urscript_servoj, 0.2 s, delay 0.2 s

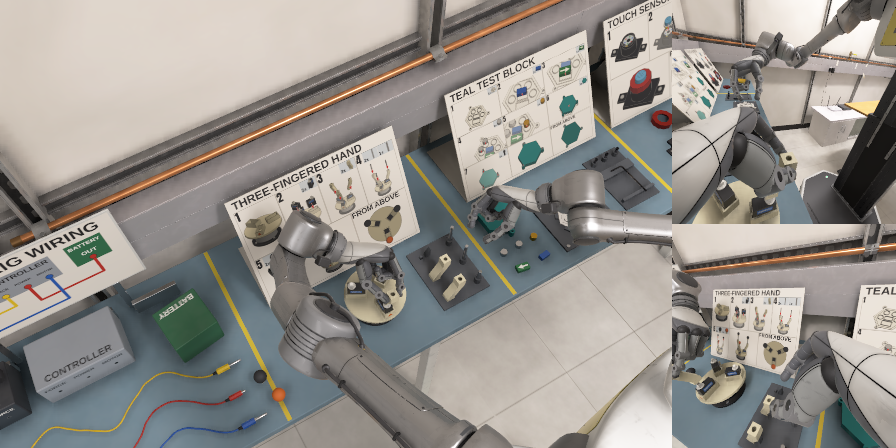R joints 12 51 -33 125 37 -47 70, 557 -182 193, 1 64 -77, 100 -2 0, 17, tips 15 27 134, 16 74 135, 7 47 80, -11 43 71. L joints 79 25 -124 45 -2 86 94, 561 64 180, -68 4 -73, 17 98 -10, 4, tips 16 -37 133, 17 -67 135, 7 -48 68, -11 -47 60. Torso joints 873. Camera 131 446 1407, 44 -27 -85, -59 -81 -5
servoj([0.2131, 0.8974, -0.5846, 2.1848, 0.6429, -0.8213, 1.2265]) # right
rq_move(213) # right
set_thumb([0.015, 0.027, 0.134]) # right
set_index([0.016, 0.074, 0.135]) # right
set_middle([0.007, 0.047, 0.080]) # right
set_ring([-0.011, 0.043, 0.071]) # right
servoj([1.3709, 0.4445, -2.1717, 0.7884, -0.0413, 1.5017, 1.6488]) # left
rq_move(246) # left
set_thumb([0.016, -0.037, 0.133]) # left
set_index([0.017, -0.067, 0.135]) # left
set_middle([0.007, -0.048, 0.068]) # left
set_ring([-0.011, -0.047, 0.060]) # left
set_torso([0.873])

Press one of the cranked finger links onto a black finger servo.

set_thumb([0.014, 0.027, 0.134]) # right
servoj([1.3527, 0.4293, -2.1735, 0.7597, -0.0375, 1.5123, 1.6402]) # left
rq_move(255) # left
set_thumb([0.019, -0.076, 0.112]) # left
set_index([0.026, -0.023, 0.108]) # left
set_middle([0.007, -0.048, 0.067]) # left
